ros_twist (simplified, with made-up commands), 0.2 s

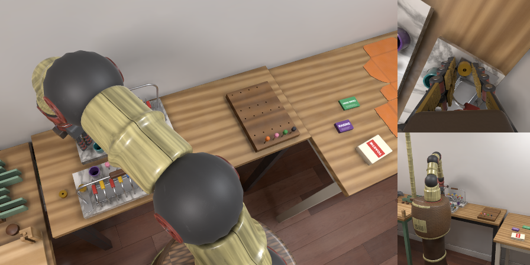R 602 314 31, 5 -1 -100, 77 64 3, 29. Base. Camera 85 142 1005, 40 -22 -89, -30 -95 10

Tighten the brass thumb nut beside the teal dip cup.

twist: {linear: {x: 0.000, y: 0.000, z: 0.000}, angular: {x: 0.14, y: -0.02, z: -2.06}}
gripper: {position: 0.018}
cmd_vel: {linear: {x: 0.000, y: 0.000}, angular: {z: 0.00}}
